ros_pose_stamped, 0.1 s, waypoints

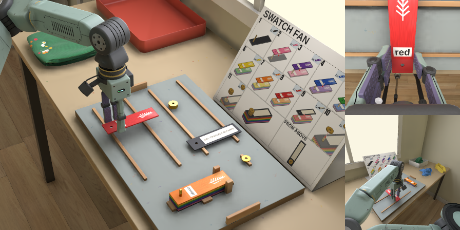R 565 -125 77, 0 0 -100, -26 -97 0, 39. Base. Camera -49 -916 903, 56 54 -63, 70 -71 1
pose: {position: {x: 0.5651, y: -0.1250, z: 0.0769}, orientation: {x: 0.992, y: -0.129, z: 0.001, w: 0.000}}
gripper: {position: 0.0389}
base: {forward: 0.0000, left: 0.0000, turn_left: 0.000}

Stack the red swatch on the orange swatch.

pose: {position: {x: 0.5542, y: -0.2156, z: 0.1072}, orientation: {x: 0.992, y: -0.127, z: 0.000, w: -0.002}}
gripper: {position: 0.0299}
base: {forward: 0.0001, left: -0.0009, turn_left: 0.000}
